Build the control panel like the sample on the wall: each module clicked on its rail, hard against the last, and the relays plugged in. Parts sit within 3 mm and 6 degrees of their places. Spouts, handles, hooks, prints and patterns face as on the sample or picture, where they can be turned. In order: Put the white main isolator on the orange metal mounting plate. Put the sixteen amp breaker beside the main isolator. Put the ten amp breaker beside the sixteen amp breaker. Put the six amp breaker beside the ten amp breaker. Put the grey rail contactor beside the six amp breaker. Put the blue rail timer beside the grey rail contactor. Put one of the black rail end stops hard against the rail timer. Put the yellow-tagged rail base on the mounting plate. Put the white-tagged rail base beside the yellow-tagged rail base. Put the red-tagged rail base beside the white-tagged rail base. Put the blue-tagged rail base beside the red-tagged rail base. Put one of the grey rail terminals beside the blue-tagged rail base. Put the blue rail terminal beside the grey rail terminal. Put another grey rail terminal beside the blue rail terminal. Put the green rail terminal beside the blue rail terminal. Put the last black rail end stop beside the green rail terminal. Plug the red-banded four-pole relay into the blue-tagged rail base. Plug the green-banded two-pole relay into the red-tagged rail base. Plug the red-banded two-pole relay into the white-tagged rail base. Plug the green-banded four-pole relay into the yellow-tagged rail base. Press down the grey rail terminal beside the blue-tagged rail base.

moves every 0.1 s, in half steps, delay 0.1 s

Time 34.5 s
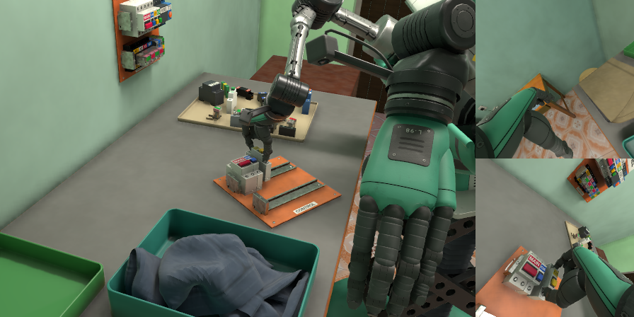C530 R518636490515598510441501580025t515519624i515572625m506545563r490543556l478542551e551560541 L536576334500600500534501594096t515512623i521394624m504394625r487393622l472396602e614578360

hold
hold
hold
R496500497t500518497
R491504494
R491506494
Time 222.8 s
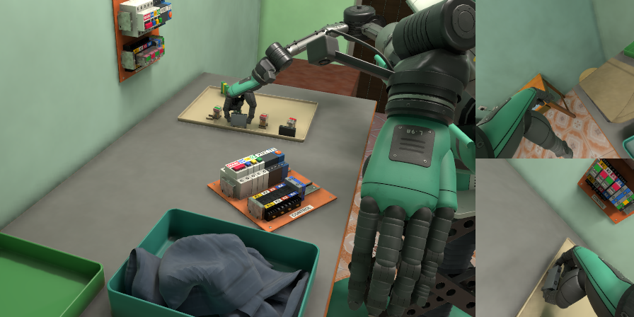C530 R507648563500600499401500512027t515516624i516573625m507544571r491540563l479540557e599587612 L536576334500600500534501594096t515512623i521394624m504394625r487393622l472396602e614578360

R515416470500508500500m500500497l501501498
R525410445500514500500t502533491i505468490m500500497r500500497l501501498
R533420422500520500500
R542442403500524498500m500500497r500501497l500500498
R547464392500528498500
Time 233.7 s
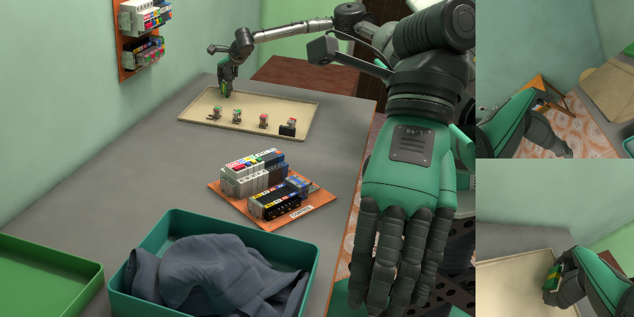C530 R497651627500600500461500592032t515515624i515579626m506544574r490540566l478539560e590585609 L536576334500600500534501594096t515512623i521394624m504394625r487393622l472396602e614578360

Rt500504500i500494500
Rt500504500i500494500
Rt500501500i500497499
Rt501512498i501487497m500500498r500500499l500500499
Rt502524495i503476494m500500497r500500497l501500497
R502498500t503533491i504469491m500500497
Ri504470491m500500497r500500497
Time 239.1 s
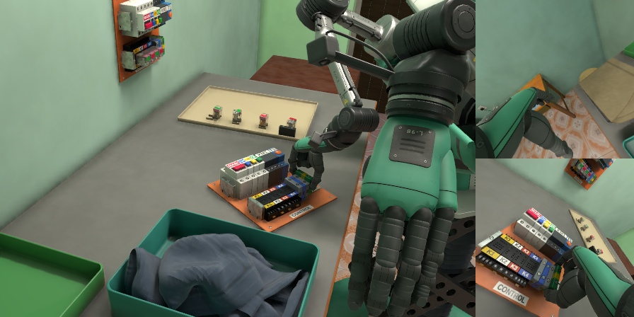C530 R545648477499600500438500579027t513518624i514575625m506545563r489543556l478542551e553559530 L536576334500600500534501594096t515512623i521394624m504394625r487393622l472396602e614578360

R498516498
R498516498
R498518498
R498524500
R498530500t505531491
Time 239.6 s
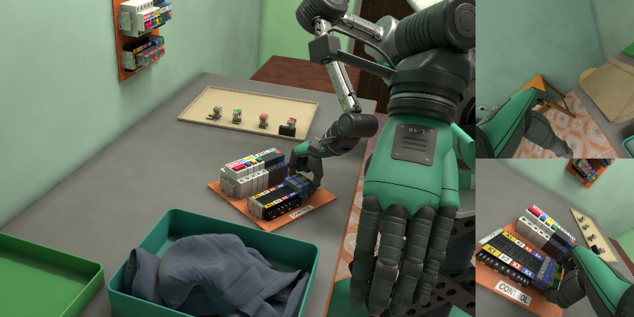C530 R545650477498600500438499579027t513518624i514575625m506545563r489543556l478542551e552561529 L537576334500600499534501594096t515512623i521394624m504394625r487393622l472396602e614578360

R498536500
R500530500
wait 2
R500530500
R500532500
R500534500
hold
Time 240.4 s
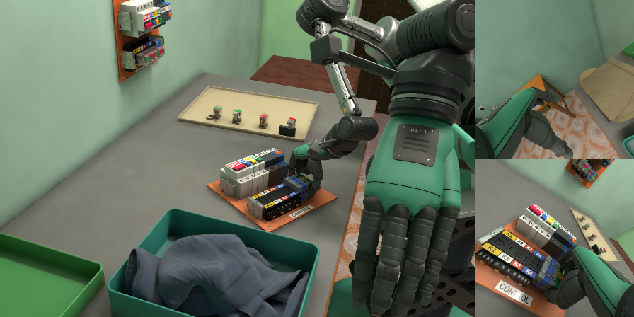C530 R545651477497600501438498579027t513517624i514574625m506545563r489543556l478542551e552562528 L537576334500600499534501594096t515512623i521394624m504394625r487393622l472396602e614578360

hold
R502528500t504525495i504476494
R504522503t503519497i503481497
R504514503t503515498i503485498
R502508500t502512499i502488499
R502502500t502510499i502490499
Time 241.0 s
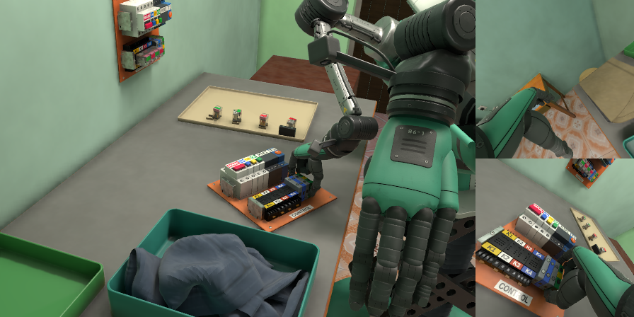C530 R545651477499600500438499579028t514517624i515575625m506545563r489543556l478542551e552562529 L536577334500600500534500594096t515512623i521394624m504394625r487393622l472396602e614578360

R502498500t502508499i501491499
R502498500t501507499i500492499
R500496500m500500501r500500501l501499501
R500494500t500506500i500493499m500500502
Rt500505500i501494500m500500503r500499502l501499502
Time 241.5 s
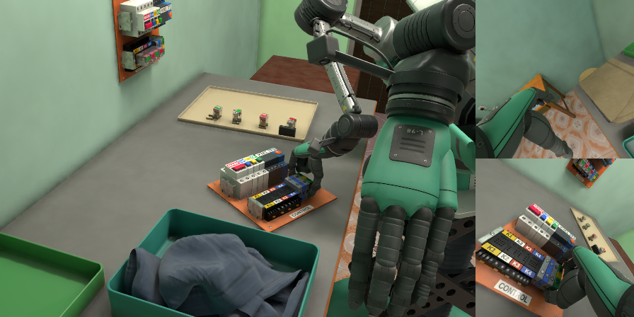C530 R545650477499600500438500579029t515516624i514576625m506545563r490543557l478541552e552561529 L536576334500600500534501594096t515512623i521394624m504394625r487393622l472396602e614578360

R502498500m500499503r500499503l501499502
Ri501494499m500499503l500499502
hold
hold
R502492500t500509499i501491499
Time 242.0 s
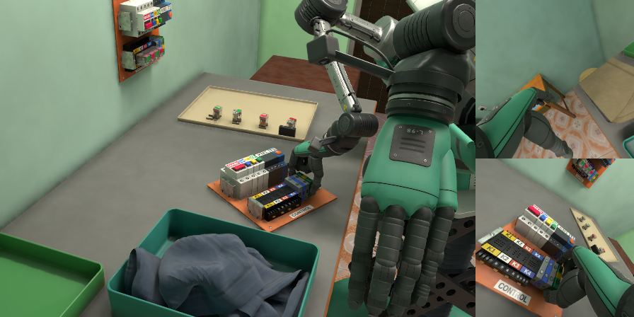C530 R545650477499600500438500579029t514516625i515576625m506544567r490542560l478540554e552561529 L536576334500600500534501594096t515512623i521394624m504394625r487393622l472396602e614578360

R502486502i501490499m500501498r500500499l501501499
R502486502t500510499r500501498l501501498
R502492500m500500497r500501497
R502496500t501510499m500500497l500501498
hold
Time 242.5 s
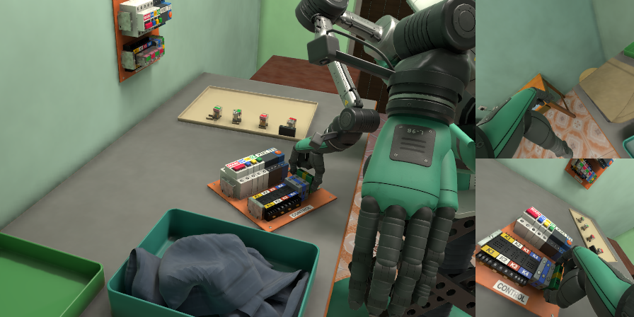C530 R546647477499600500438500579028t514516625i515575626m506544564r490543557l478541552e552560530 L536576334500600500534501594096t515512623i521394624m504394625r487393622l472396602e614578360

hold
hold
R500506500t502517497i502483497m500500501l501500501e503496494
R498514500t502528493i503473492
R498514498t503533491i504468490
R500512498t503533490i504467489m500501500l500500499
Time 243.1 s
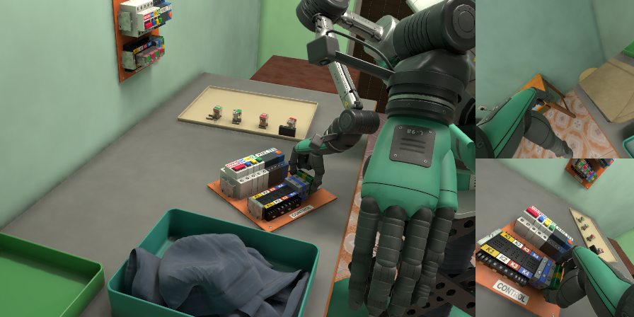C530 R545649477499600500438500579027t514517624i515575625m506544564r490543557l479542552e552560529 L536577334500600500534500594096t515512623i521394624m504394625r487393622l472396602e614578360

R500512500m500501499
R500514500r500501499
R500516500
R502522500
R502528500
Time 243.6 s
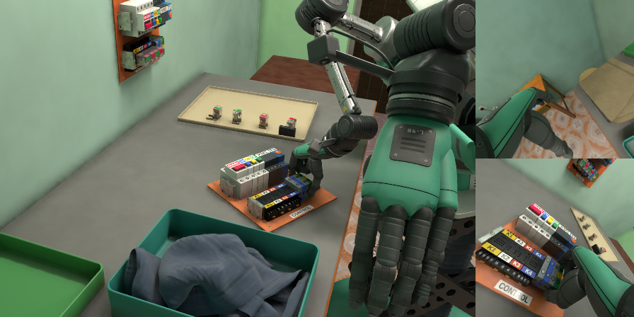C530 R545651477498600500438499579027t514518624i514575625m506545563r490543556l478542551e552561528 L536576334500600500534501594096t515512623i521394624m504394625r487393622l472396602e614578360

R502534500
hold
R502534500
hold
hold
R504526501t503530493i505471492
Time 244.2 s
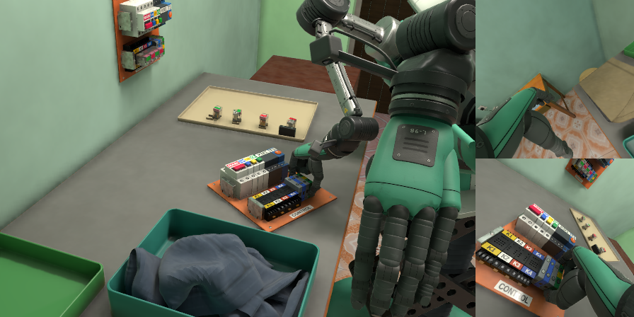C530 R545651477497600501438498579027t514517624i514574625m506545563r490543556l478542551e552561528 L537576334500600500534501594096t515512623i521394624m504394625r487393622l472396602e614578360

R504518501t502523496i504478495
R504510501t501518497i503482496
R502504500t501514498i502485497
R502500500t501512499i502487498
R502500500t500510499i501489499
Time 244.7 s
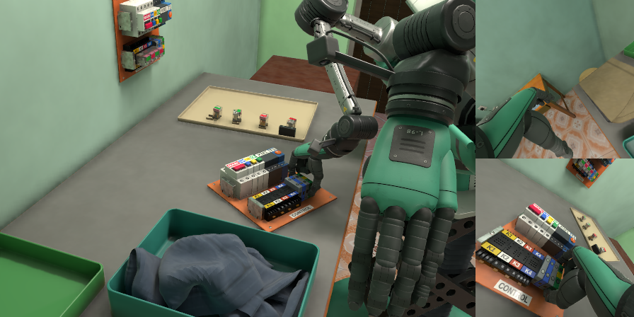C530 R545651477499600500438499579028t515517624i515575625m506545563r490543556l478542551e552561529 L536576334500600500534500594096t515512623i521394624m504394625r487393622l472396602e614578360

R502500500t500509499i501490499
R502500500t500508499i501491499m500499501r500499500l500500501
Rt500507499i501492499r500499501
Rm500499502r500499502l501499502
Rm500500502
Rt499506499m500500502r500499502l501499502
Ri500493499m500500502
R502498500r500499502
R502496500m500500502l500500501
R502494500i501493499
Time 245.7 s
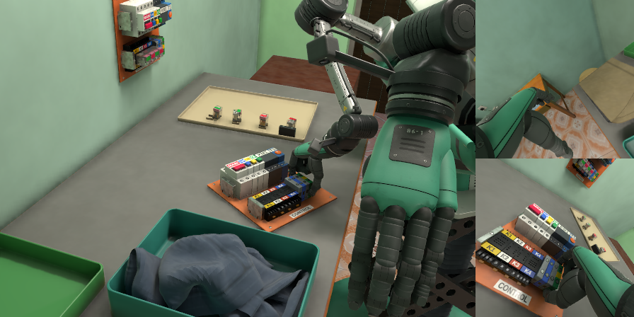C530 R545651477499600500438500579029t516517624i515576626m506544567r490541560l479540554e552561529 L536576334500600500534500594096t515512623i521394624m504394625r487393622l472396602e614578360

R502492500
hold
hold
hold
Rt499503500i500496500
R500492500t501500500i500499500
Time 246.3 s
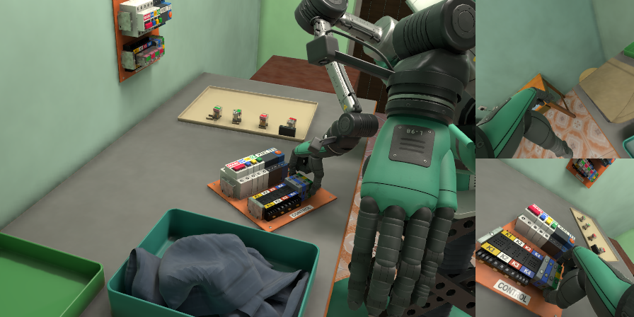C530 R545650477499600500438500579029t515517624i515576626m506544568r490541560l478540554e552561529 L536576334500600500534500594096t515512623i521394624m504394625r487393622l472396602e614578360

R500480500t500499500i500501500
R500466500t500498500i500502500
R499444504500496500500t500498500i500502500
R493426509500488500500t500497500i500503500e517460535
R478426523500466498500t500492500i500508500m500500502r500500502l500500502e520456564
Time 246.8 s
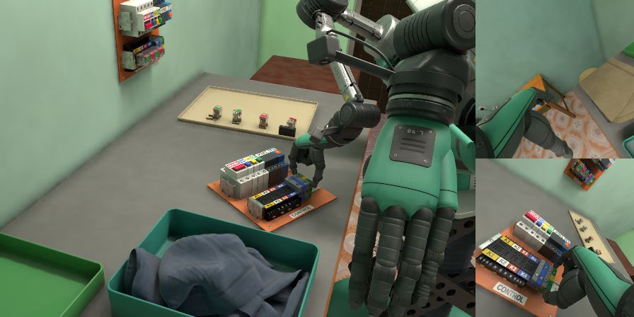C530 R545640478499600499436500577032t515514624i515579626m506544568r490541560l478540554e554555534 L536577334500600500534500594096t515512623i521394624m504394625r487393622l472396602e614578360

R465440539502442498500t500493500m500499504l501499503e522462595
R460460548500430500500m500499505r500501503l501499504
R462474551500428500500r500500502
R466486549502428500500m500500503r500500502l500500502
R468492548502428500500r500500502e539520626
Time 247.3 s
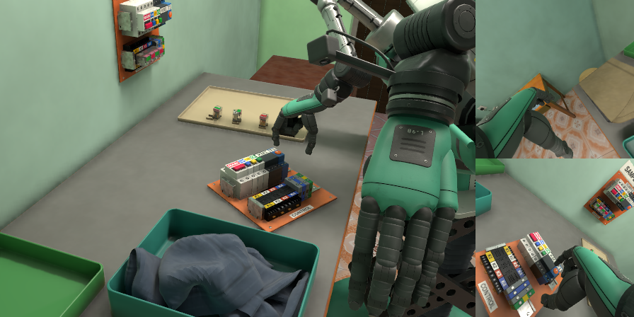C530 R536628489500600499405500531043t515507624i515586626m506543573r490541564l479539558e561551565 L536576334500600500534500594096t515512623i521394624m504394625r487393622l472396602e614578360

R474496549500428500500r500500502l500500501
R478496549500428500500r500499501
R480498549502426500500r500499501
R482500550502426498500
R488502551500428498500e565554577
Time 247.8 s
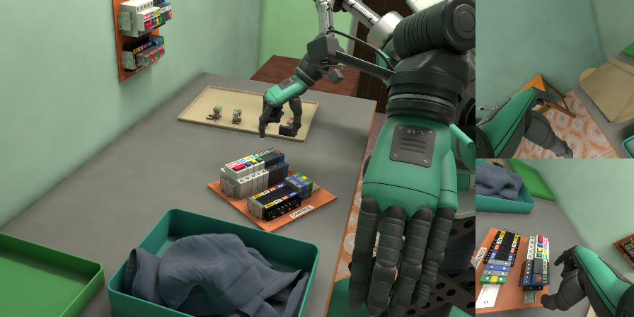C530 R529627502500600500407500464043t515507624i515586626m506543574r490540566l479539559e575564595 L536576334500600500534500594096t515512623i521394624m504394625r487393622l472396602e614578360

R490500551500428500500
R494498552500426500500
R496500552500426500500
R500500551500426500500
R504500549500426500500
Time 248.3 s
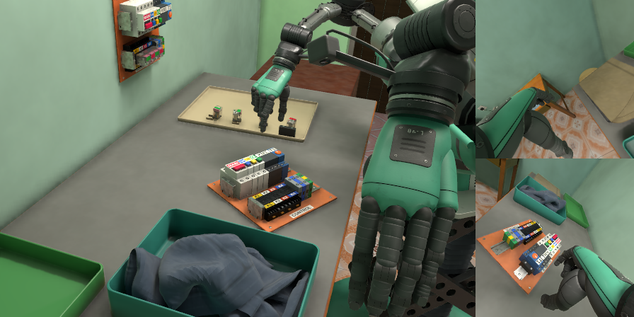C530 R527627516500600499449500414043t515507624i515586626m506543574r490540566l479539559e587576606 L536576334500600500534500594096t515512623i521394624m504394625r487393622l472396602e614578360

R508498550500426500500
R510498550500424500500e494504497
R514500551502424500500e489496494
R518500551502426500500e485494492
R522502552502426498500
